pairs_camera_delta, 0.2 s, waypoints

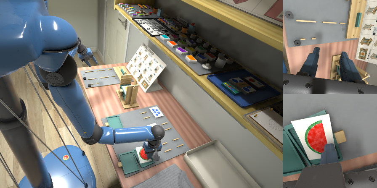R 44 363 1030, -16 75 64, 94 -9 34, 0. L -370 -234 1342, 30 51 81, 89 -45 -5, 46. Base. Camera 954, 17 -75 -64

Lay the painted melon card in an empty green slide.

R: position x=+5 y=-3 z=+6 rotation rx=+0.2 ry=-0.8 rz=-0.6 grip=+2 | L: position x=+0 y=+0 z=+0 | base forward=+0 left=+0 turn_left=+0.0
